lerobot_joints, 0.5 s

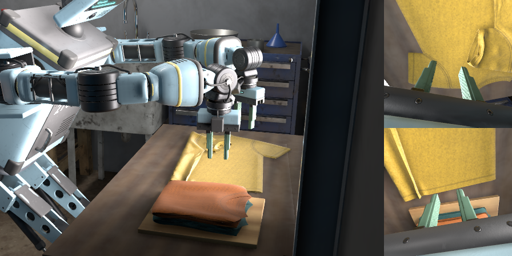R joints 128 24 -95 66 95 -90 -53, 637 -181 96, 1 0 -100, 100 8 1, 32. L joints 127 2 -95 38 97 -92 -82, 671 82 104, 0 0 -100, -89 46 0, 43. Torso joints 337. Base. Camera 852 -1347 575, -23 92 -32, 97 24 1
{"right_j1.pos": 127.5, "right_j2.pos": 24.3, "right_j3.pos": -94.6, "right_j4.pos": 66.0, "right_j5.pos": 95.4, "right_j6.pos": -90.0, "right_j7.pos": -53.1, "right_grip.pos": 29, "left_j1.pos": 127.2, "left_j2.pos": 2.3, "left_j3.pos": -94.7, "left_j4.pos": 37.9, "left_j5.pos": 96.7, "left_j6.pos": -91.7, "left_j7.pos": -82.1, "left_grip.pos": 39, "t1.pos": 337.0, "forward.pos": 0.0, "left.pos": 0.0, "turn_left.pos": 0.0}

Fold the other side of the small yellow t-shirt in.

{"right_j1.pos": 127.8, "right_j2.pos": 24.9, "right_j3.pos": -94.5, "right_j4.pos": 67.2, "right_j5.pos": 95.3, "right_j6.pos": -89.9, "right_j7.pos": -52.4, "right_grip.pos": 29, "left_j1.pos": 127.4, "left_j2.pos": 3.2, "left_j3.pos": -94.6, "left_j4.pos": 40.0, "left_j5.pos": 96.7, "left_j6.pos": -91.6, "left_j7.pos": -80.9, "left_grip.pos": 39, "t1.pos": 337.0, "forward.pos": 100.1, "left.pos": -0.1, "turn_left.pos": -0.1}
